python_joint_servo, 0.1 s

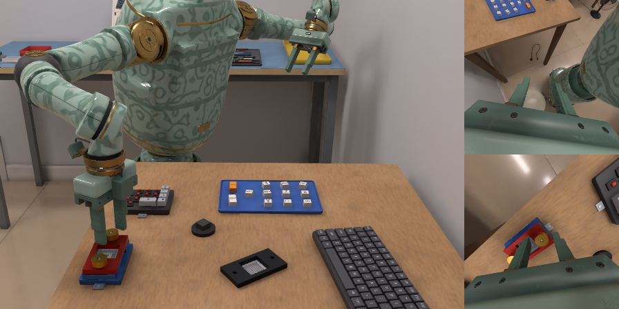R joints 36 89 -22 78 -125 105 129, 435 -645 49, -1 -2 -100, -11 99 -2, 44. L joints 76 62 -41 134 -96 94 -56, 399 147 177, -7 -65 -76, -99 10 0, 47. Torso joints 159. Base. Camera 1041 -1162 531, -51 76 -40, 83 55 0
right.servo_j([0.637, 1.549, -0.384, 1.356, -2.177, 1.833, 2.243])
right.gripper.move(0.044)
left.servo_j([1.318, 1.085, -0.714, 2.334, -1.671, 1.639, -0.976])
left.gripper.move(0.047)
torso.move(0.159)
base.move(0.000, 0.000, 0.000)

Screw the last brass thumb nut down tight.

right.servo_j([0.696, 1.531, -0.360, 1.337, -2.264, 1.940, 2.114])
